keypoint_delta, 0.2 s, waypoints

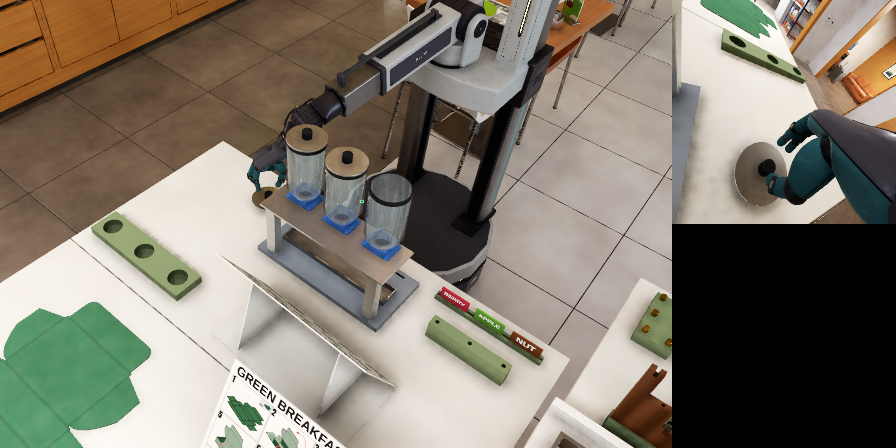R -123 1220 1283, 0 100 0, -98 0 -20, 41, tips 15 20 122, 24 76 123, 6 76 123, -9 31 78, -18 32 70. Base. Camera 2067, 4 73 68, 100 -6 0

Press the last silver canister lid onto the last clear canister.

R500510500495499499503499501t500501500i500500500r500500500l500500501
